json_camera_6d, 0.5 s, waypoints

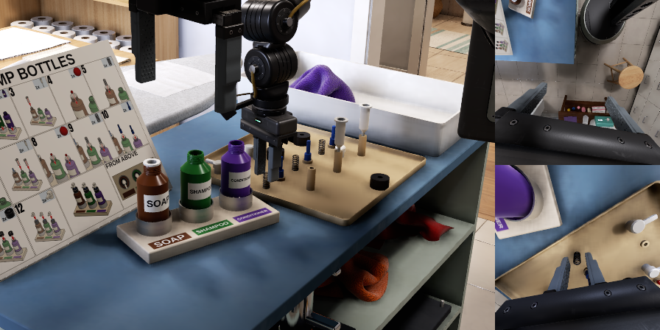R 36 12 1491, -3 92 40, -60 -34 72, 29. L -63 -81 786, -3 91 40, 71 30 -64, 110. Base. Camera 650, 3 -91 -40
{"right": {"position": [0.036, 0.012, 1.491], "rotation": [-0.796, 0.224, -0.563, -0.605, -0.336, 0.722], "gripper": 0.029}, "left": {"position": [-0.063, -0.081, 0.786], "rotation": [0.705, -0.267, 0.657, 0.709, 0.304, -0.637], "gripper": 0.110}, "base": [0.000, 0.000, 0.000]}

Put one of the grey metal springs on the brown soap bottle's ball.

{"right": {"position": [0.036, 0.012, 1.491], "rotation": [-0.793, 0.225, -0.566, -0.608, -0.335, 0.720], "gripper": 0.017}, "left": {"position": [-0.063, -0.081, 0.785], "rotation": [0.710, -0.263, 0.654, 0.704, 0.304, -0.642], "gripper": 0.110}, "base": [0.000, 0.000, 0.000]}
